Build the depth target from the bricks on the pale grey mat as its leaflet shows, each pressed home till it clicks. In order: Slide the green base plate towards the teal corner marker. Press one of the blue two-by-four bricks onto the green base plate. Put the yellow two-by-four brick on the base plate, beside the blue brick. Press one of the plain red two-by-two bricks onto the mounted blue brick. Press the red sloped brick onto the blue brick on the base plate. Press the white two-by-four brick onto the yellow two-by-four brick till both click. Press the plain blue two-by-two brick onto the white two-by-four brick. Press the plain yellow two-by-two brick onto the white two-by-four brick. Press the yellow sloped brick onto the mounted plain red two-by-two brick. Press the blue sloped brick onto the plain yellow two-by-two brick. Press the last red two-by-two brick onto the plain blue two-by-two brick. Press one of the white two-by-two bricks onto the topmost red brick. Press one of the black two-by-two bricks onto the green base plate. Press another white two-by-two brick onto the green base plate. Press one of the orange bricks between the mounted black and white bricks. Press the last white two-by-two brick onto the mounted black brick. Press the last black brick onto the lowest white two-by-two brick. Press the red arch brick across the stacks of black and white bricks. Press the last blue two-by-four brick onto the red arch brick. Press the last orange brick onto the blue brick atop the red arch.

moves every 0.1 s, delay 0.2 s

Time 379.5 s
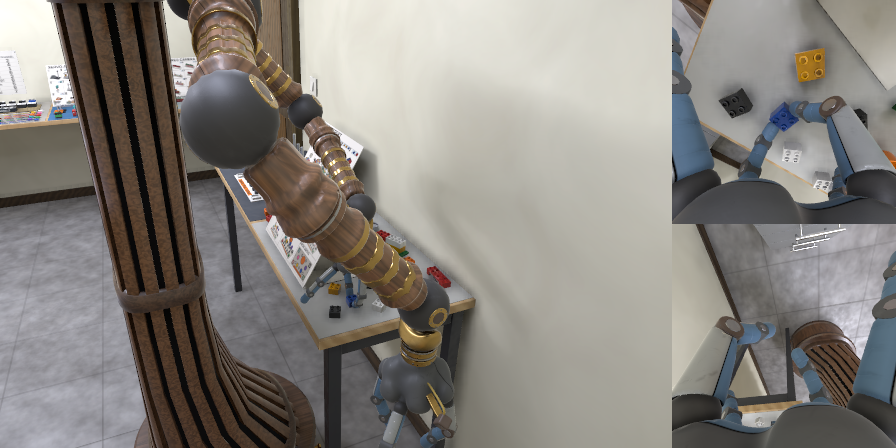C527 R534686411500600500415500552041t500469679i646500657m500530679r355500659e470536390 L513709549495600499469499595028t500524680i646500657m500476680r354500658e476596636

L499483500499499500500t500470478i492500506m500544465r508500506e505494506
L498478498500493500500i492500506m500542468r508500506e502496506
L497479498500486500500t500470480i492500506r508500506e498500504
L498487499500479500500i492500505r508500505
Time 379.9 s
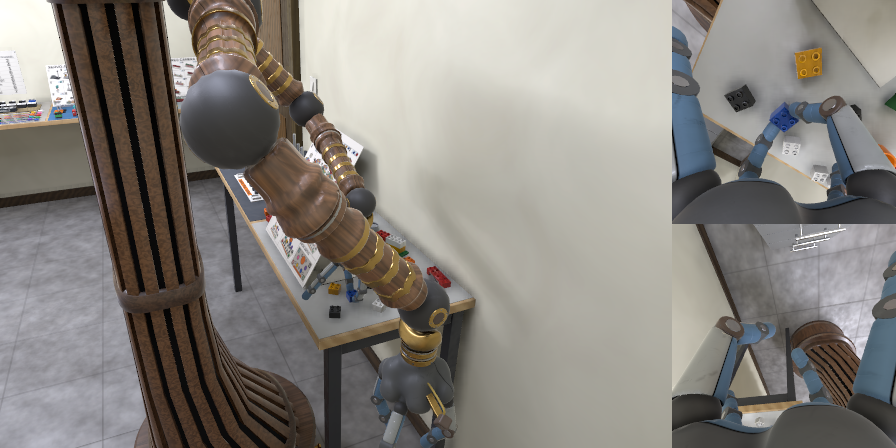C527 R534686411499600500415500552041t500469679i646500657m500530679r355500659e470536390 L513703549495600498465500594024t500523678i638500664m501479678r362500664e477594639

L501495503500474500500i492500505r508500505
L507498515500471500500i492500505r508500505
L514497527500470500500i492500505r508500505
L519496538500471500500i492500505r508500505e483505518
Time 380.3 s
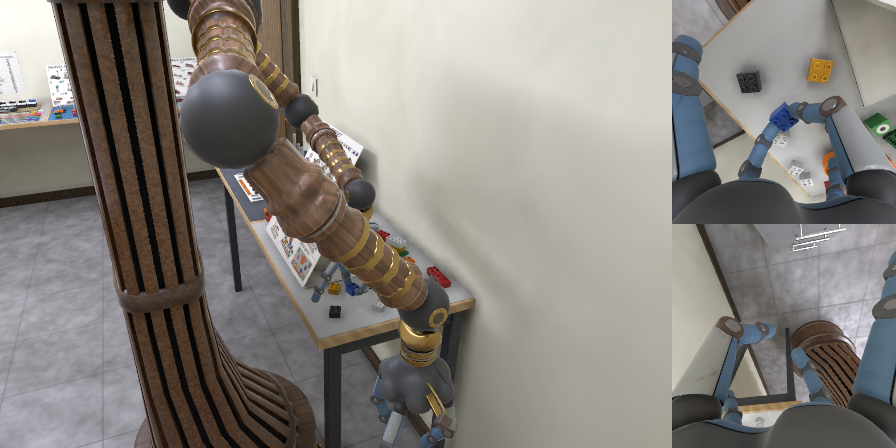C527 R534686411500600500415500552041t500469679i646500657m500530679r355500659e470536390 L515699551496600496432500573024t500522678i629500670m501479678r371500670e470598642

L523495544500471500500i491500505m499542469r509500504e485502520
L525494548500471499500i492500504r507500503e484503519
L524494548501471499500i494500503r506500503e484503516
L525493548501471500500e487502513
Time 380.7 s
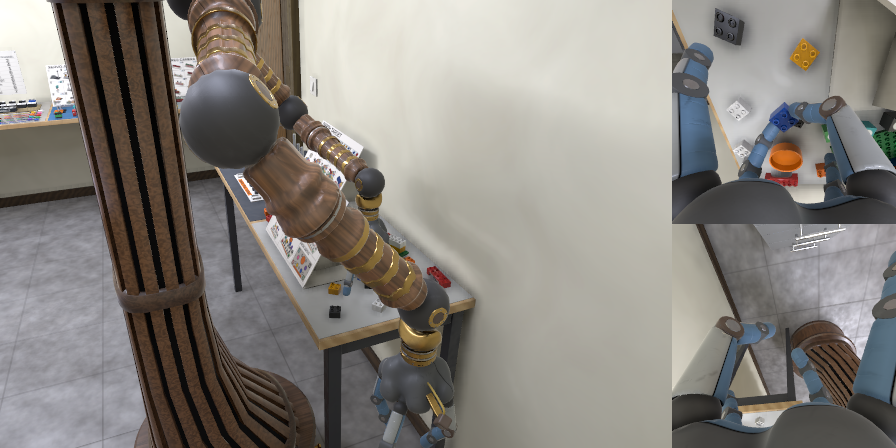C527 R534686411500600500415500552041t500469679i646500657m500530679r355500659e470536390 L525698570498600495406500535024t500522678i619500675m500479678r382500676e462601651

L525493548500471500500e489501511
L525493549500471500500
L526493550501471500500
L526494550501471499500
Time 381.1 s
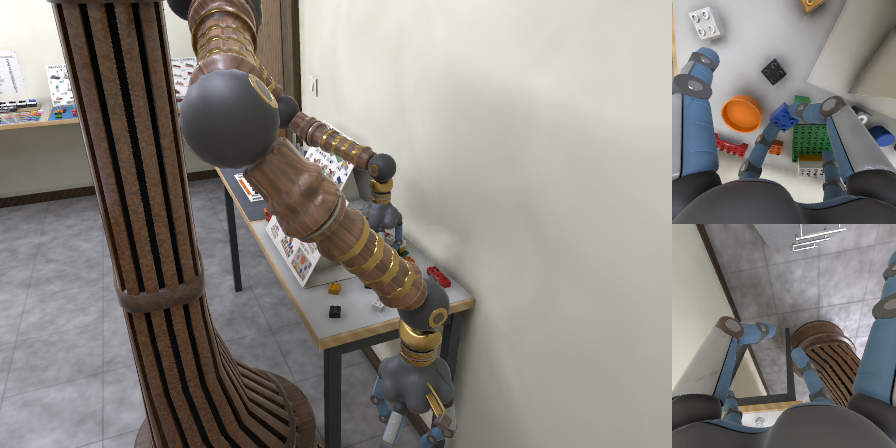C527 R534686411500600500415500552041t500469679i646500657m500530679r355500659e470536390 L537695591500600494401500490024t500522678i616500677m500479678r385500677e455601657

L525494549501472499500e499497506
L522495544500474500500e503495505
L520496540500476499500e505496503
L517498533501480499500
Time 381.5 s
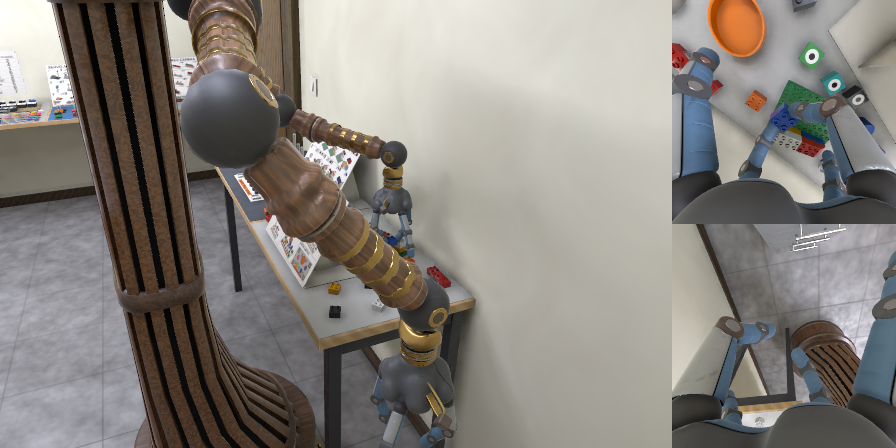C527 R534686411500600500415500552041t500469679i646500657m500530679r355500659e470536390 L549692613502600495414499449024t500522678i616500677m500479678r385500677e454601660

L513500526501485499500
L507504515501491499500
L502507507
L500506502
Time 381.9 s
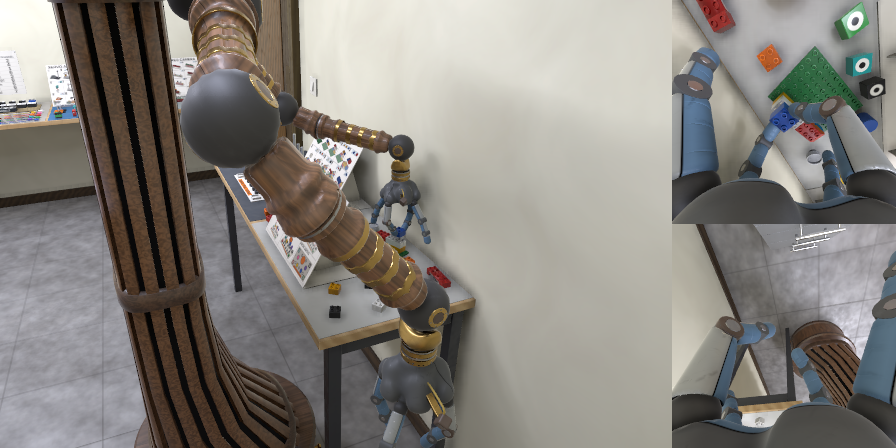C527 R534686411500600500415500552041t500469679i646500657m500530679r355500659e470536390 L555694624503600496429500429024t500522678i616500677m500479678r385500677e456600660

L499504500500500500500
hold
hold
L498499501500500499500
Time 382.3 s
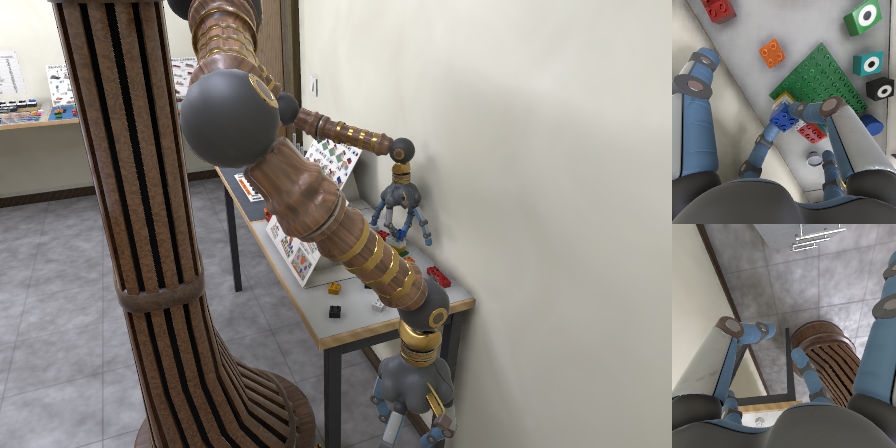C527 R534686411500600500415500552041t500469679i646500657m500530679r355500659e470536390 L555695625503600496430500429024t500522678i616500677m500479678r385500677e456600659

hold
hold
L499500500
L499501499499500501500
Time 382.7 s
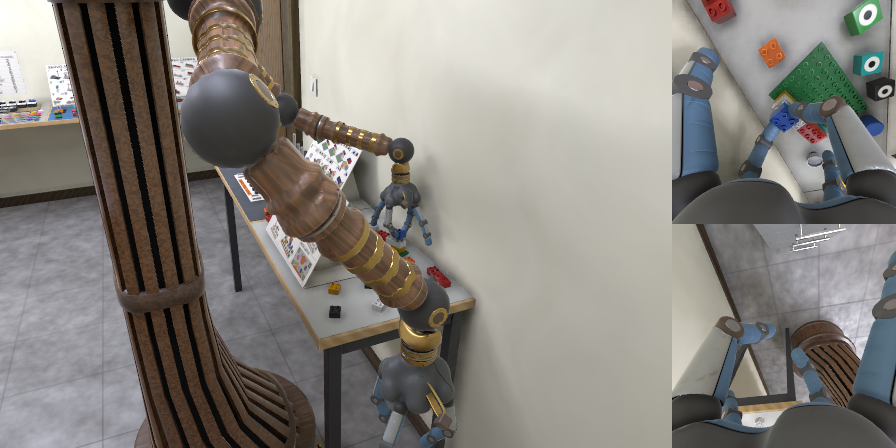C527 R534686411500600500415500552041t500469679i646500657m500530679r355500659e470536390 L555695625504600496430500429024t500522678i616500677m500479678r385500677e456600659

L499503500
L499504500
L499503500
L499502500
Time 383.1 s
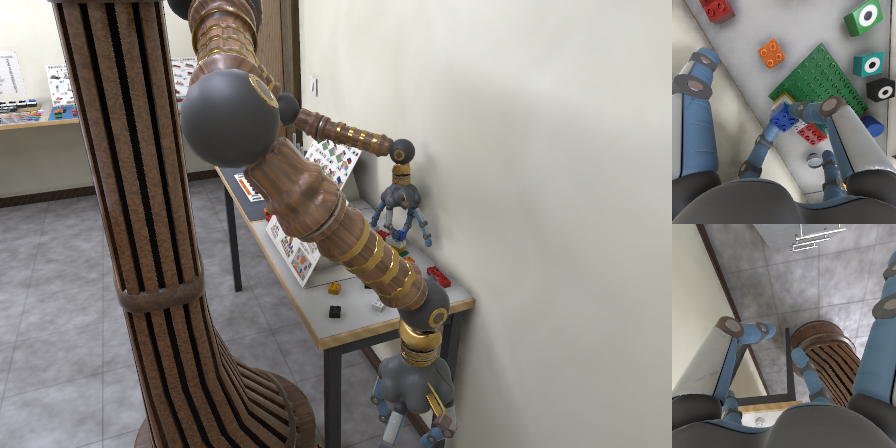C527 R534686411499600500415500552041t500469679i646500657m500530679r355500659e470536390 L555697624503600496430499429024t500522678i616500677m500479678r385500677e456600658

L498501500
L498501500
hold
hold
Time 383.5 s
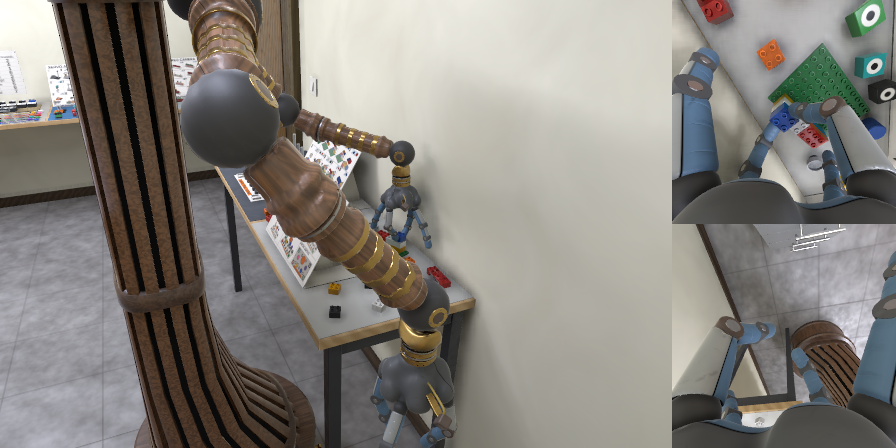C527 R534686411500600500415500552041t500469679i646500657m500530679r355500659e470536390 L555698624503600496430499429024t500522678i616500677m500479678r385500677e456600658

L499500501
hold
L499501501
L499502501
L499503501
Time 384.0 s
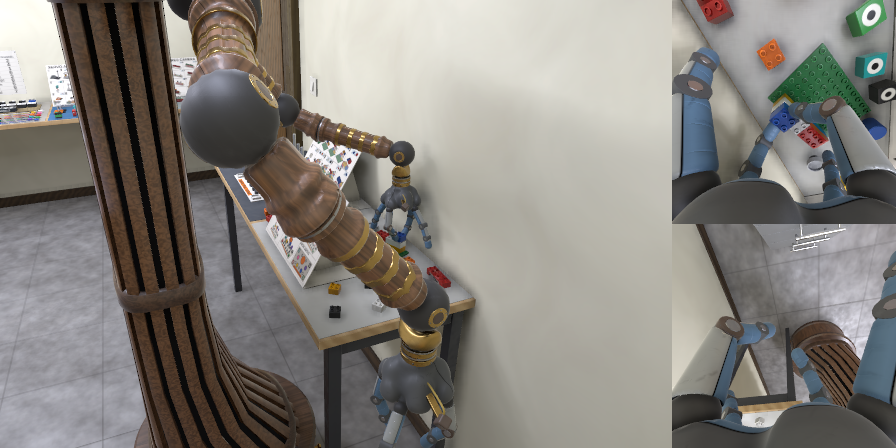C527 R534686411500600500415500552041t500469679i646500657m500530679r355500659e470536390 L555698624503600496430499429024t500522677i616500677m500479678r385500677e457600658

L499506501
L499509501
L499511501
hold
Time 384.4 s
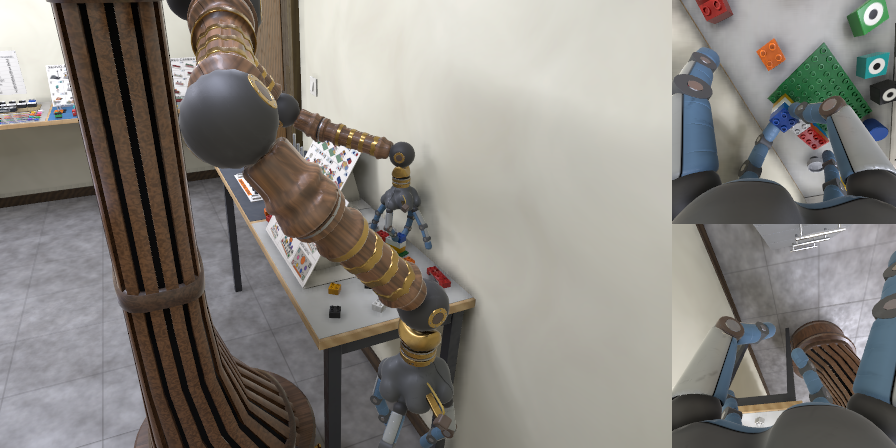C527 R534686411500600500415500552041t500469679i646500657m500530679r355500659e470536390 L555699624503600496429499429024t500522677i616500677m500479678r385500677e457600657

L499509501
hold
hold
L498506501
L498504501t500478487m500533478
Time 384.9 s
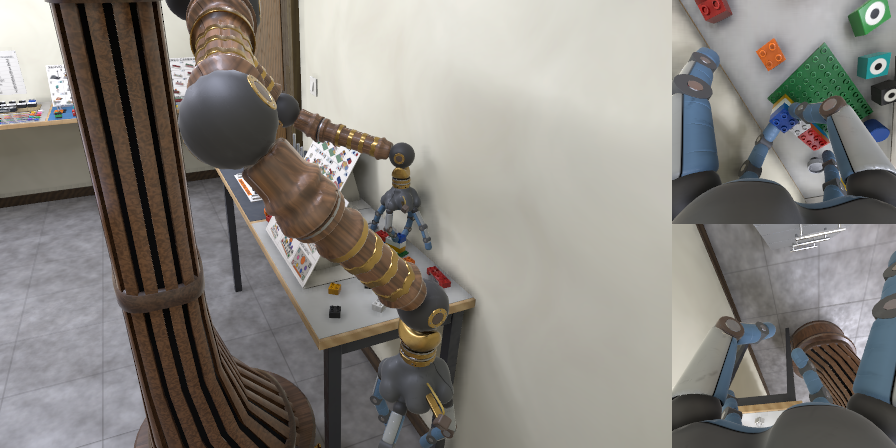C527 R534686411500600500415500552041t500469679i646500657m500530679r355500659e470536390 L555699624503600495429499429024t500522677i616500677m500479678r385500677e457600657

L499502501t500492496m500513494
L499501501t500501500m500500501
L498501500t500501500m500499500
L498501500t500501500m500498500
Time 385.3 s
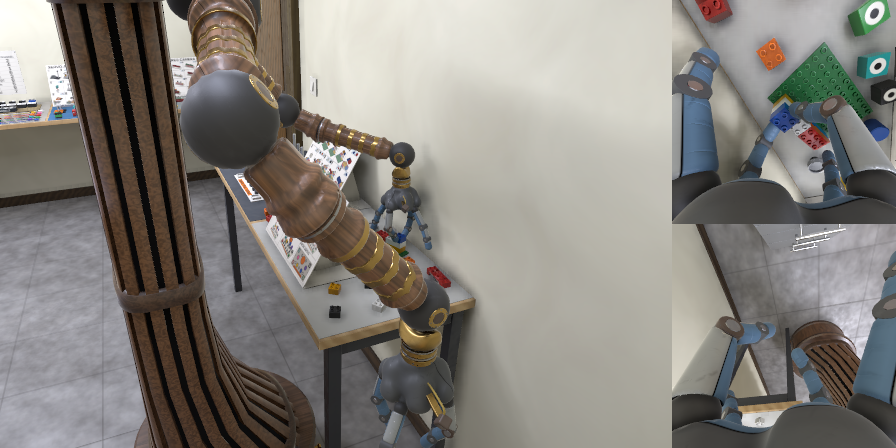C527 R534686411499600500415500552041t500469679i646500657m500530679r355500659e470536390 L555699625503600496429499429026t500524678i616500677m500478678r385500677e457601657

Lt500501499m500498499
L499498501t500503499m500497499
L498491500t500503499m500497499e502496505
L498484499t500502500i502500499m500497500r498500499
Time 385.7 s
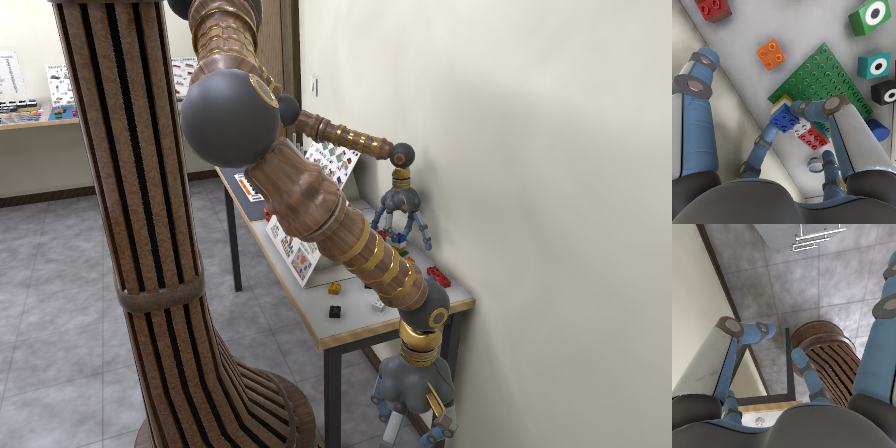C527 R534686411499600500415500552041t500469679i646500657m500530679r355500659e470536390 L555699624503600496430499429031t500526677i616500677m500475678r385500677e457601657

L496479491499497499500t500501501i515500492m500496501r484500491
L492477481498494498500t500501501i520500489r483500491
L487482468497491497500t500501501i523500485r483500490
L484490457497488495500t500501501r484500489e482517485
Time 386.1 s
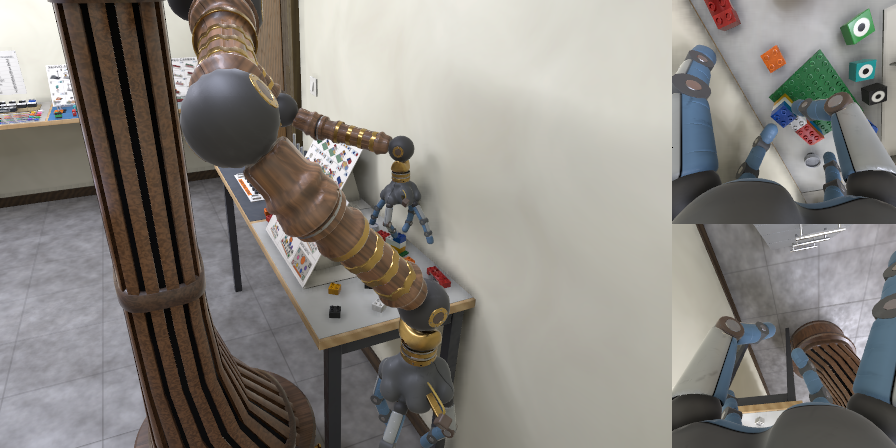C527 R534686411499600500415500552041t500469679i646500657m500530679r355500659e470536390 L554691620505600494433499426038t500529678i628500671m500471678r373500671e453602659

L483497451497487495500t500501501i510500492r487500490
L483501451496487495500i506500495r490500492
L482504451496486494500m500499500r495500495
L482505451497486494500i501500499e477520469
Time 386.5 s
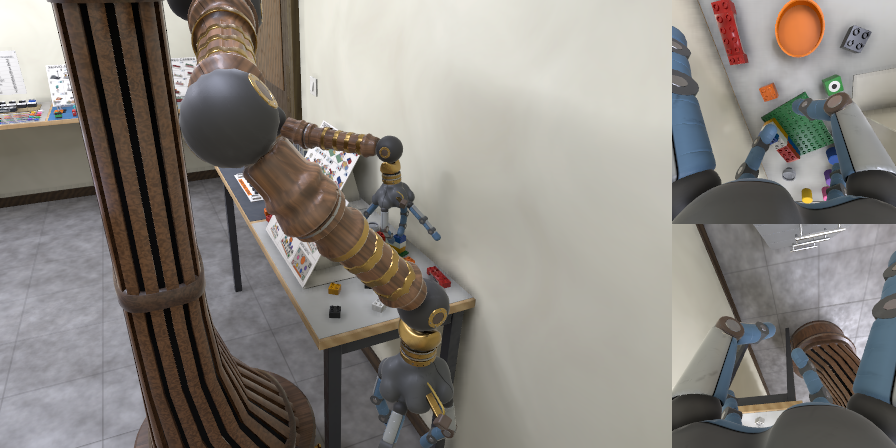C527 R534686411500600500415500552041t500469679i646500657m500530679r355500659e470536390 L547688599514599491448499414040t500530679i645500659m500471678r357500660e443611650

L482505451498486494500i502500498e480517469
L483505452498487494500e479515466
L484504455499488494500r499500500e480513466
L485504460499489494500e482510469
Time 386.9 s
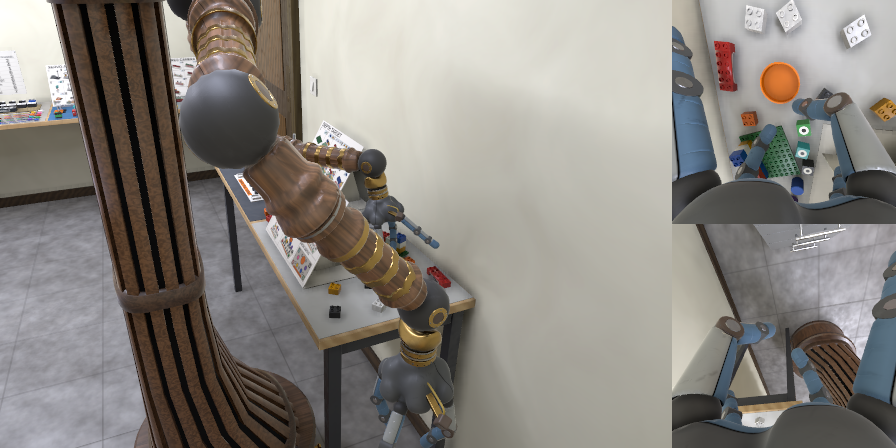C527 R534686411500600500415500552041t500469679i646500657m500530679r355500659e470536390 L541691577524597491468499405040t500530679i644500659m500470678r355500658e433619635

L487504467499491495500
L490503475500493496500
L493502483500495497500
L495500489500497498500
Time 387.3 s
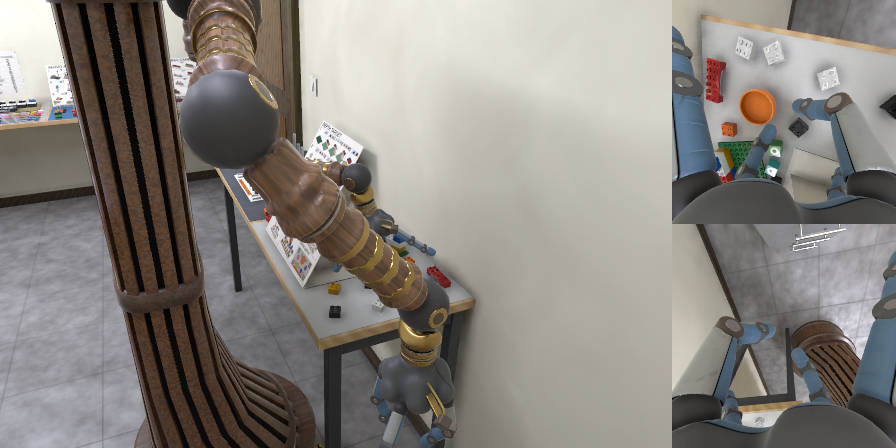C527 R534686411500600500415500552041t500469679i646500657m500530679r355500659e470536390 L536692562532595494483500402040t500530679i644500659m500470678r354500658e426623623

L496500496
hold
hold
hold
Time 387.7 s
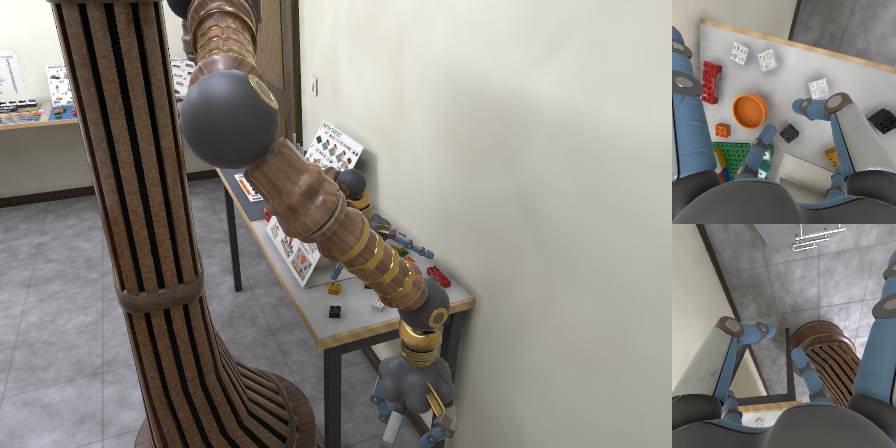C527 R534686411500600500415500552041t500469679i646500657m500530679r355500659e470536390 L535693559534594495485500401040t500530679i644500659m500470678r354500658e424623621

L499507501
L499514500
L499514500e504500502
L498510501e503500502
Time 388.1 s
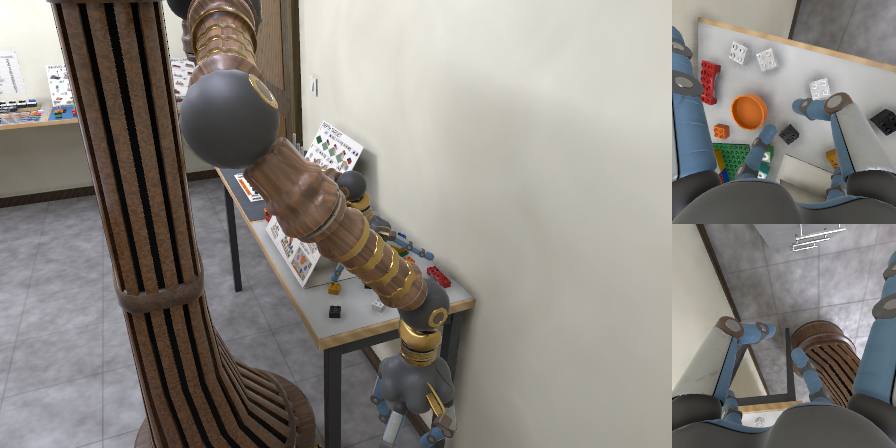C527 R534686411500600500415500552041t500469679i646500657m500530679r355500659e470536390 L535696559534594495485500401040t500530679i644500659m500470678r354500658e424623620

L498506502e502499501
L499503501
L501502499r501500501
L503501496r501499501
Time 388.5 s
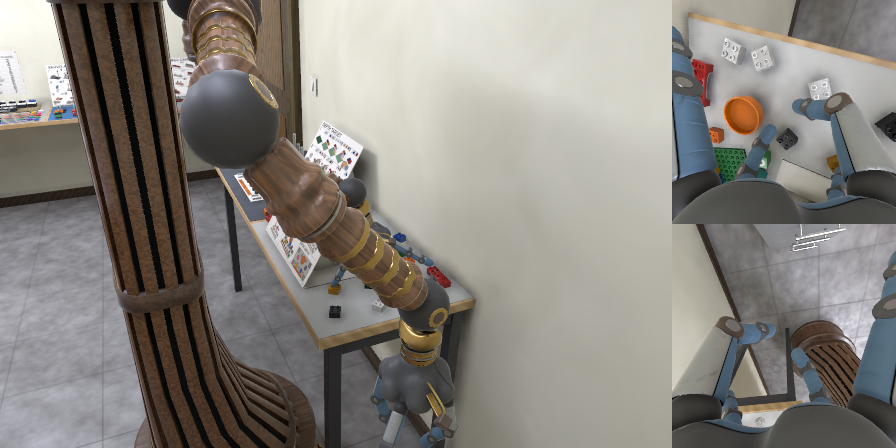C527 R534686411500600500415500552041t500469679i646500657m500530679r355500659e470536390 L535699559533594495485500401040t500530679i644500659m500470678r354501657e425623621

L506500492r501500501
L509500490
L511500489
L511500489
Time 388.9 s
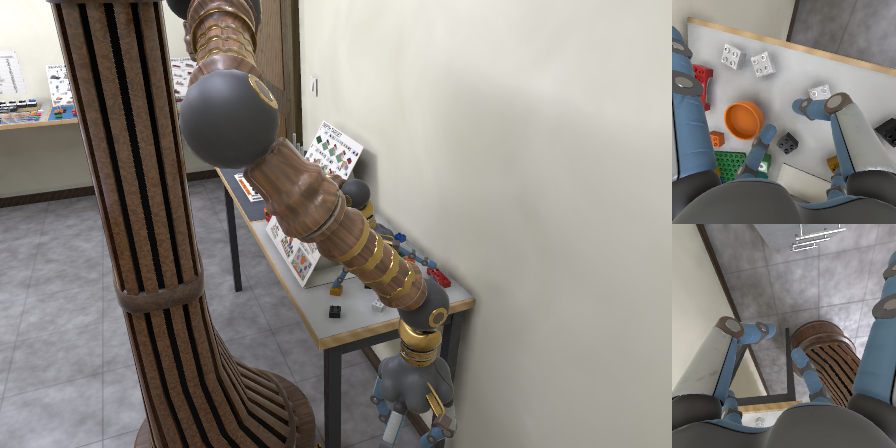C527 R534686411500600500415500552041t500469679i646500657m500530679r355500659e470536390 L538700556533594496485501401040t500530679i644500659m500470678r353500657e433621622

L508499491r502500501
L504499495r502500501
L502499498r502500501
Lr504501503
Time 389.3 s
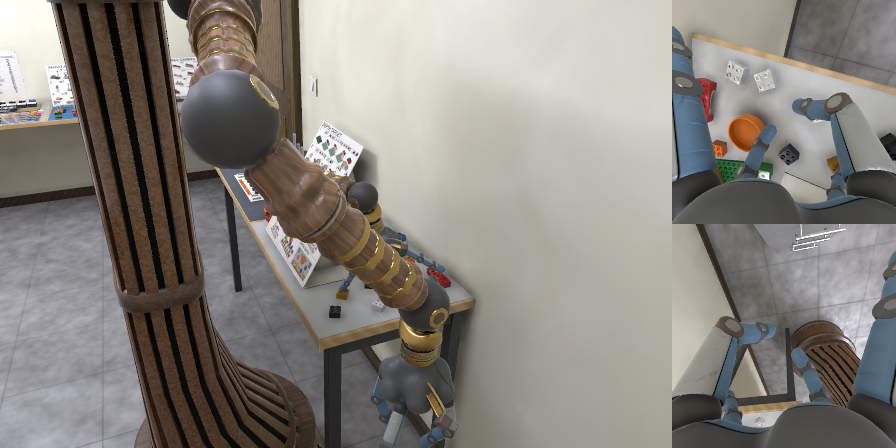C527 R534686411499600500415500552041t500469679i646500657m500530679r355500659e470536390 L542700552532594496485501401040t500530679i644500659m500470678r354500658e440619623

Lr504501502
Lr504501502
Lr496500494
Lr494500493
